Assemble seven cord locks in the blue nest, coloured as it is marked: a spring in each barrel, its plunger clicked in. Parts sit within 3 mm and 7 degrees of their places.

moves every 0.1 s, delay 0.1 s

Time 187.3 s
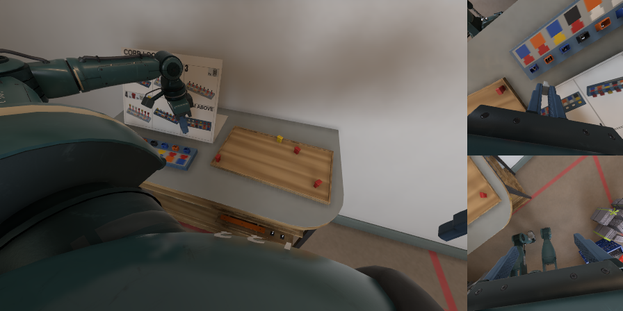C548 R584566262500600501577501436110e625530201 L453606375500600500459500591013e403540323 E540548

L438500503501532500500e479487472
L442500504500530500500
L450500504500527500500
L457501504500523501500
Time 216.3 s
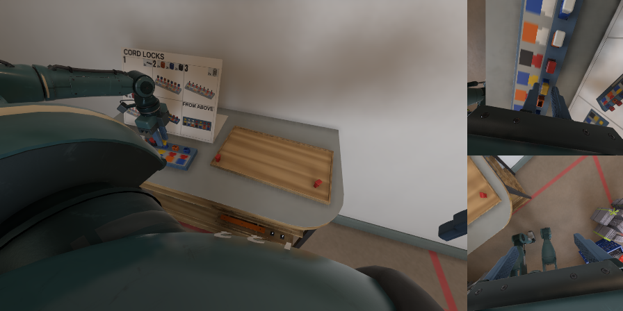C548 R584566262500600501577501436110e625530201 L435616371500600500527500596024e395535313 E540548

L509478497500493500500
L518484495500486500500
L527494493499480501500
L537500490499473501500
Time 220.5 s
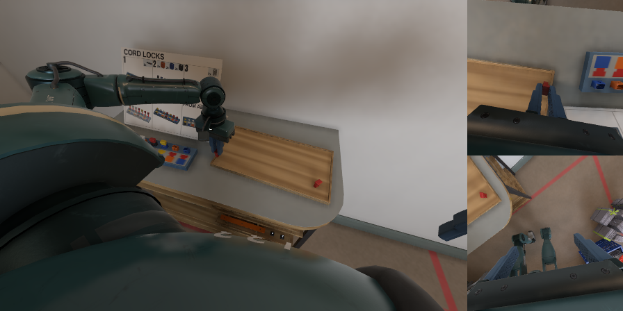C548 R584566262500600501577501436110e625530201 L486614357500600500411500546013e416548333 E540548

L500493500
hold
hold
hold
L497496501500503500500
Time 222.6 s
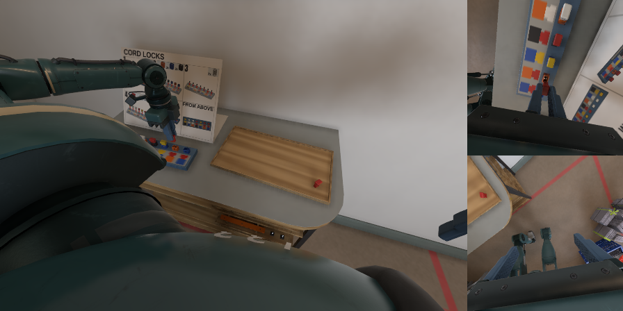C548 R584566262500600501577501436110e625530201 L446609368500600500526500597013e396535315 E540548

L500507500
L500504500
L500502500
hold
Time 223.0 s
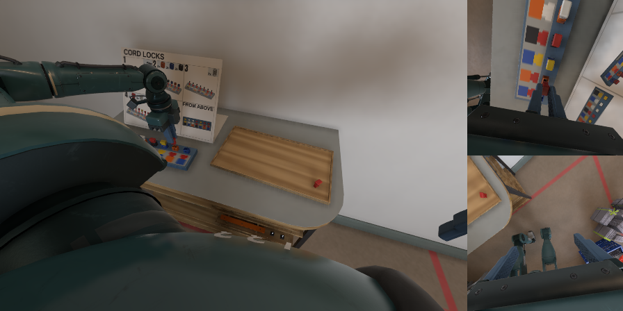C548 R584566262500600501577501436110e625530201 L446612368500600500527500596013e397535316 E540548

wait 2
L501503500
L501506499500501500500
L500507499
L500506500
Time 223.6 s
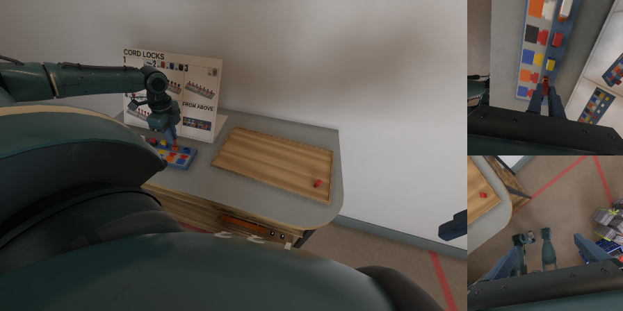C548 R584566262500600501577501436110e625530201 L446613368500600500528500596013e397536316 E540548

L500506501
L500507500
L500507500
L500507500
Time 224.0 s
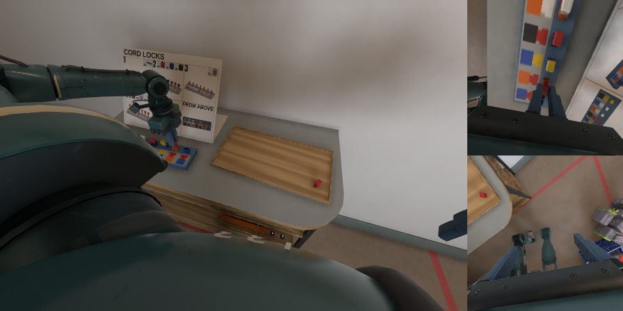C548 R584566262500600501577501436110e625530201 L446616368500600500528500596013e397536317 E540548

L500507500
L499507500
hold
hold
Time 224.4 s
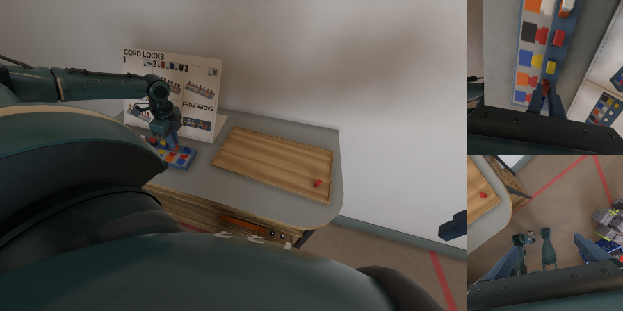C548 R584566262500600501577501436110e624530201 L446618368500600500528500596013e398536317 E540548

L500501500
L500497499
L500495499
L500493500
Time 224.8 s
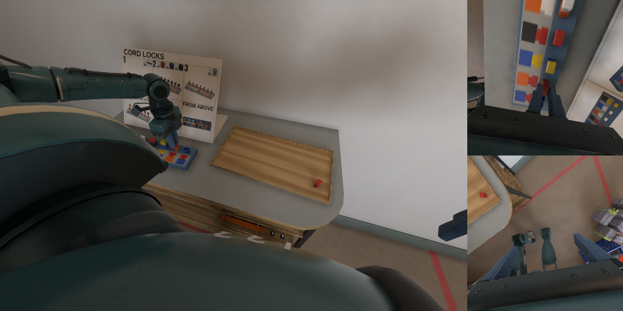C548 R584566262500600501577501436110e625530201 L446617368500600500528500596013e398536317 E540548

L500495500
hold
hold
L500502500
L500505500
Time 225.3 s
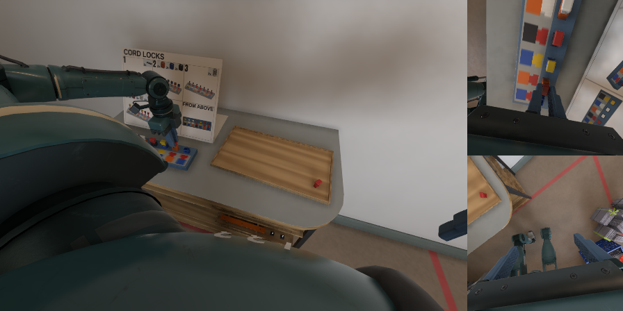C548 R584566262500600501577501436110e625530201 L446616368500600500528500596013e397536317 E540548

L500506500
L499504500500500500515
L499502500500500500511
hold
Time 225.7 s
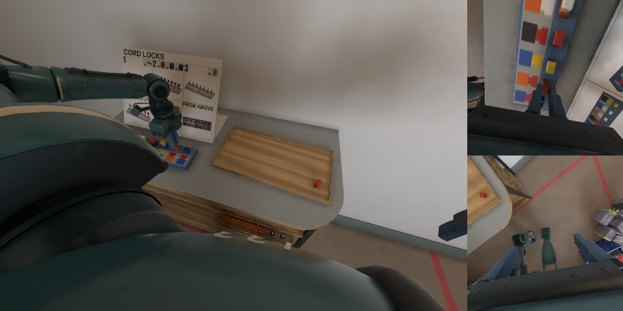C548 R584566262500600501577501436110e625530201 L446618368500600500528500596018e398536317 E540548

hold
L501499499
L501494499
L501488500
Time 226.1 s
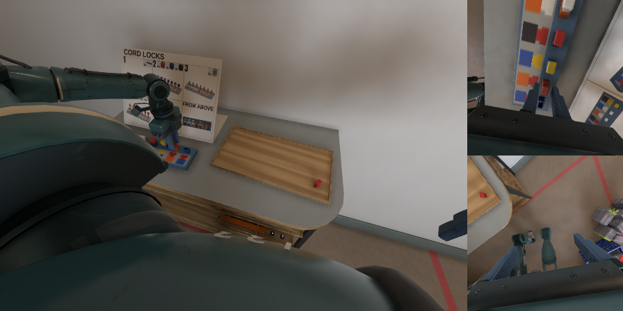C548 R584566262500600501577501436110e625530201 L446618368500600500528500596024e398536317 E540548

L504482499500499500500
L511479497500498500500
L520485493500496500500
L529494491500494500500
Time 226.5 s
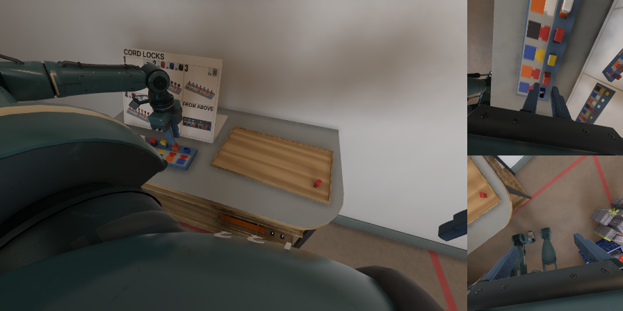C548 R584566262500600501577501436110e625530201 L449610367500600500526500597024e397535316 E540548

L540500487500492500500
L548500484500491500500
L554500482499489500500
L559500481499488500500e531517530
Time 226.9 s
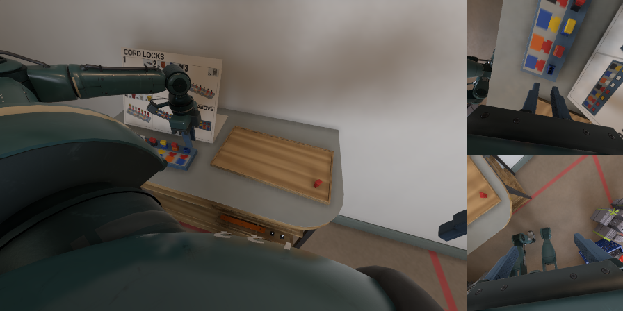C548 R584566262500600501577501436110e625530201 L466610361500600500514500599024e402540322 E540548

L560500480500488500500
L561499480500488500500
L560501479500488500500
L561501480500488500500
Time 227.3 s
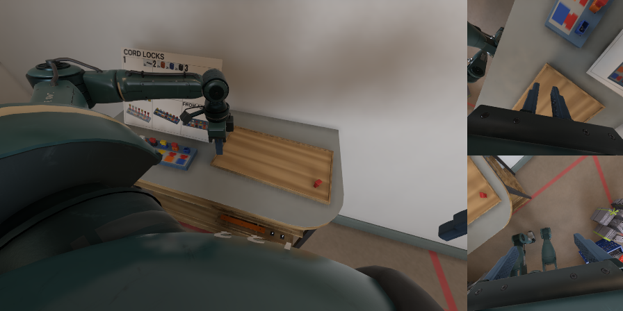C548 R584566262500600501577501436110e624530201 L492609353500600500497500600024e416547334 E540548

L560500481500488500500
L561500480500487500500
L561500480500487500500e561511513
L562500480500488500500e562507509
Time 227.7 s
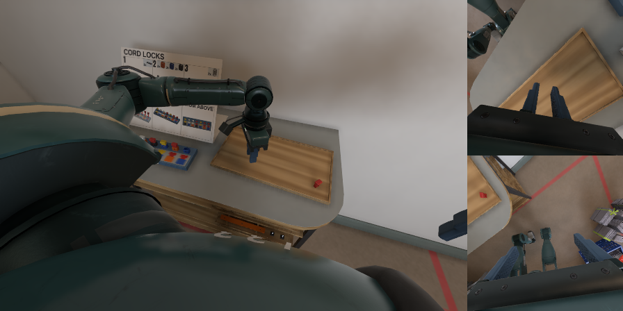C548 R584566262500600501577501436110e625530201 L517610345500600500479500598024e439554343 E540548

L562500481500488500500
L560500481501488500500
L557500481501488500500
L554500482500489499500
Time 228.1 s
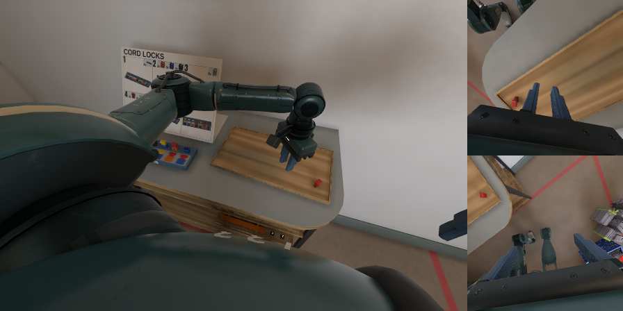C548 R584566262500600501577501436110e624530201 L543609337499600500462500592024e465557345 E540548

L548500485500491499500
L541500488501492499500
L531503491501494499500
L522508494500496499500e520501491
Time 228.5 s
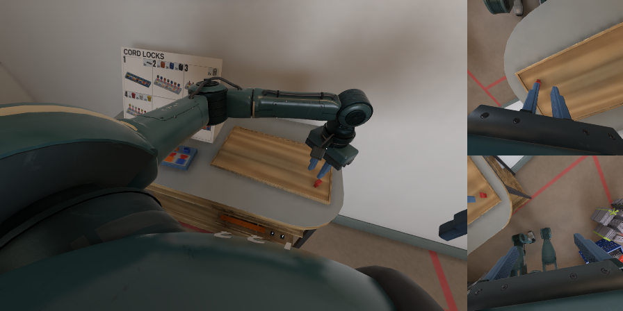C548 R584566262500600501577501436110e624530201 L562610330499600500450500586024e486558340 E540548

L513512496e512502494
R500500500 L508513498500498500500
L503511499
L501508499
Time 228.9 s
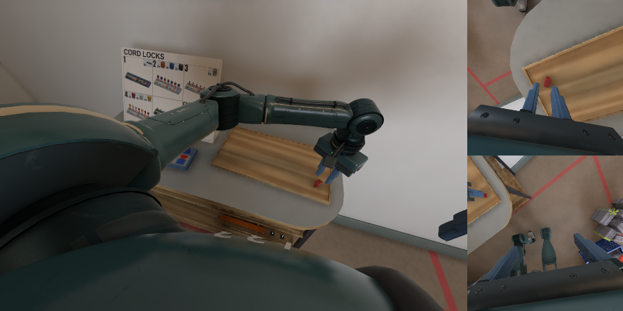C548 R584566262500600501577501436110e625530201 L567614329499600500446500584024e492559337 E540548

L500504500
hold
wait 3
L497505502500501500500
L495509504
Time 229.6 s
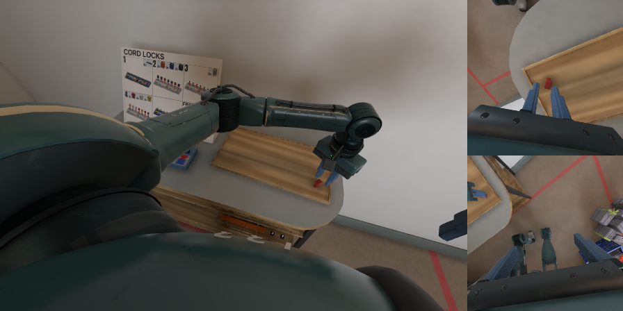C548 R584566262500600501577501436110e625530201 L567616329500600500446500584024e493560336 E540548

L496511503
L499510501
L500508500
L500506500
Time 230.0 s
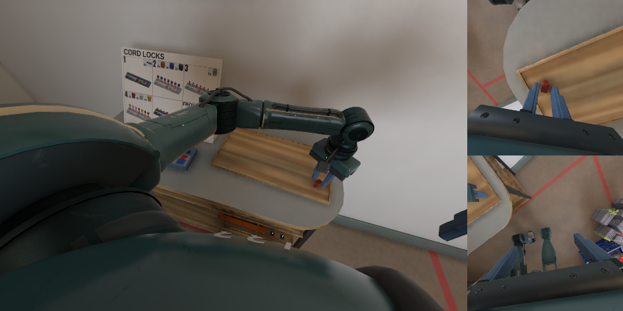C548 R584566262500600501577501436110e625530201 L566620330500600500447500585024e491562336 E540548

hold
L500502500
L500501500500500499476
hold
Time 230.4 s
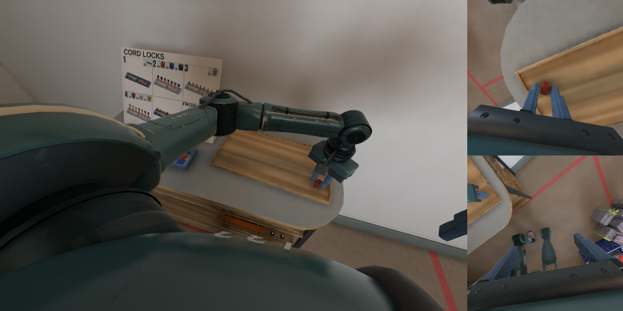C548 R584566262500600501577501436110e625530201 L566622330499600500447500585024e491563336 E540548

L500500500500500500500
hold
L500499500
L500494500
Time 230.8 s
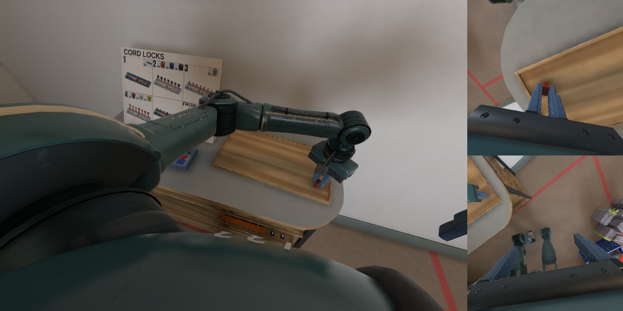C548 R584566262500600501577501436110e625530201 L566622330500600500447500585013e491563336 E540548

L500489500
L500482500
L500478500
L500480500
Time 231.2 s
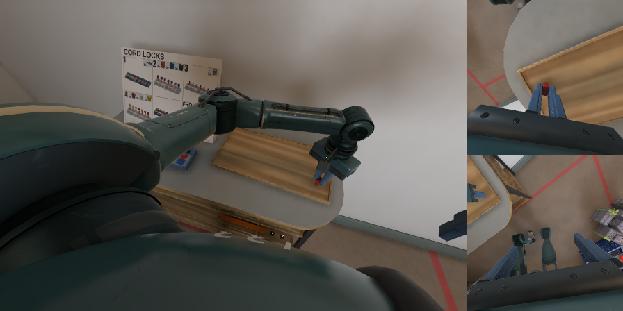C548 R584566262500600501577501436110e625530201 L566618330500600500447500585013e491562337 E540548

L500487500
L500493500
L500497500
hold
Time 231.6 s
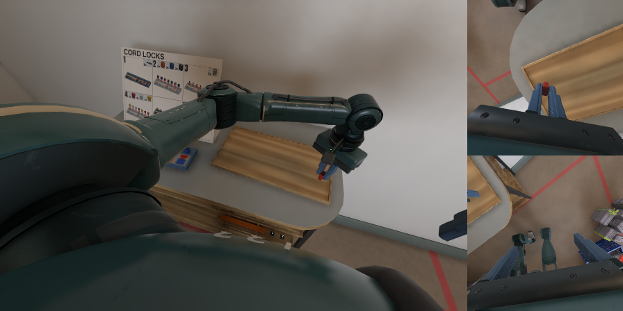C548 R584566262500600501577501436110e625530201 L566611330500600500447500585013e491559338 E540548

hold
L495497502500501500500
L489493503500502500500
L480489506500504500500
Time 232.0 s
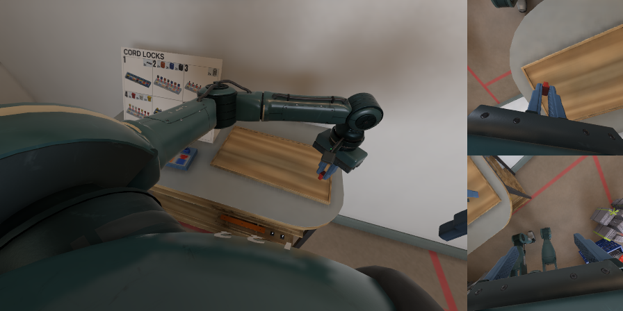C548 R584566262500600501577501436110e624530201 L565611330500600500448500585013e491559338 E540548

L471489509500507500500e471491513
L460491513499509500500
L452493515499511501500
L445497518499512501500
